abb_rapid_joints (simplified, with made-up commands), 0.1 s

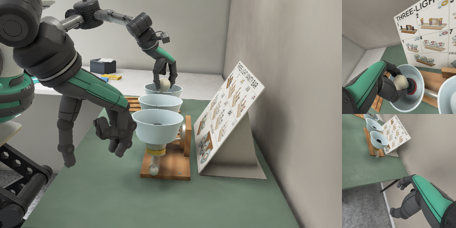R joints 114 100 -76 104 115 -84 -35, 424 -441 232, 1 -1 -100, 74 67 0, 62, tips 14 8 124, 23 85 125, 6 85 126, -10 40 66, -22 39 60. L joints 144 63 -119 123 72 -93 99, 504 280 172, -1 0 -100, -72 -70 1, 33, tips 18 -22 124, 23 -70 125, 6 -69 125, -10 -40 63, -21 -40 57. Torso joints 156. Base. Camera 533 -946 457, 0 95 -30, 100 2 6
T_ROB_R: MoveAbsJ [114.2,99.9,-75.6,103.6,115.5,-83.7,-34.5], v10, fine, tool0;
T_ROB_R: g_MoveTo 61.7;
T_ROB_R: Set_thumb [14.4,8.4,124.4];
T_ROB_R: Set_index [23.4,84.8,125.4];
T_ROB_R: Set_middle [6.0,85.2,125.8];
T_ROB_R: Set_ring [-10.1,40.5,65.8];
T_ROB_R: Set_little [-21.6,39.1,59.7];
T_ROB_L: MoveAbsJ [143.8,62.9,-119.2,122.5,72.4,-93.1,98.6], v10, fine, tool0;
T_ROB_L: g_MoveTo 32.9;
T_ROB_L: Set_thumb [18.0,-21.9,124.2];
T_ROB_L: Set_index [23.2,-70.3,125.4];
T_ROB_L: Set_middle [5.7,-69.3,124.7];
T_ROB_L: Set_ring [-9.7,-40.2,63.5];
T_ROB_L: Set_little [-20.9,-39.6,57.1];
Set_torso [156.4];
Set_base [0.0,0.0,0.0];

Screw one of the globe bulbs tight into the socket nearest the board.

T_ROB_R: MoveAbsJ [114.0,99.8,-75.8,103.3,115.5,-83.5,-34.9], v20, fine, tool0;
T_ROB_R: g_MoveTo 61.8;
T_ROB_R: Set_thumb [14.5,8.5,124.4];
T_ROB_R: Set_index [23.4,85.0,125.3];
T_ROB_R: Set_middle [6.0,85.4,125.8];
T_ROB_R: Set_ring [-10.2,40.8,65.2];
T_ROB_R: Set_little [-20.6,39.4,59.9];
T_ROB_L: MoveAbsJ [144.4,69.0,-119.1,125.3,70.0,-84.9,82.9], v300, fine, tool0;
T_ROB_L: g_MoveTo 16.8;
T_ROB_L: Set_thumb [16.5,-42.5,118.5];
T_ROB_L: Set_index [22.2,-57.7,122.0];
T_ROB_L: Set_middle [6.0,-60.4,121.6];
T_ROB_L: Set_ring [-9.8,-40.2,60.5];
T_ROB_L: Set_little [-21.0,-39.6,55.3];
